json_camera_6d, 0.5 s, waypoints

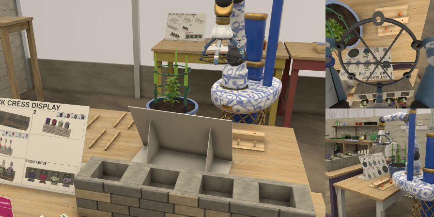R 250 -214 1407, 1 93 37, 64 28 -72, 142, tips 0 -101 133, 87 49 135, -86 49 135. Base. Camera 769, 0 -92 -39
{"arm": {"position": [0.250, -0.214, 1.407], "rotation": [0.770, -0.241, 0.591, 0.638, 0.283, -0.716], "gripper": 0.142, "thumb": [0.000, -0.101, 0.133], "index": [0.087, 0.049, 0.135], "middle": [-0.086, 0.049, 0.135]}, "base": [0.000, 0.000, 0.000]}

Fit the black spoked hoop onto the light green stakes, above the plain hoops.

{"arm": {"position": [0.184, -0.257, 1.419], "rotation": [0.700, -0.271, 0.661, 0.714, 0.259, -0.650], "gripper": 0.142, "thumb": [0.000, -0.093, 0.138], "index": [0.081, 0.043, 0.139], "middle": [-0.078, 0.044, 0.140]}, "base": [0.000, 0.000, 0.000]}
